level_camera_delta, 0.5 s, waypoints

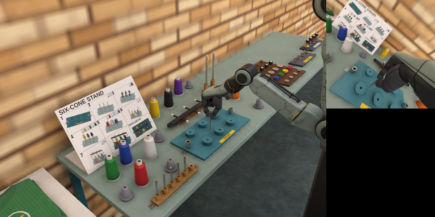R 164 686 1065, -7 100 5, -75 -9 66, 0, tips 19 45 148, 22 67 150, 8 53 76, -14 51 67. Base. Camera 1667, -3 52 86, 100 7 0

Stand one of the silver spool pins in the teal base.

R612511622501475500500t501509497i502492497m500500500r500500501
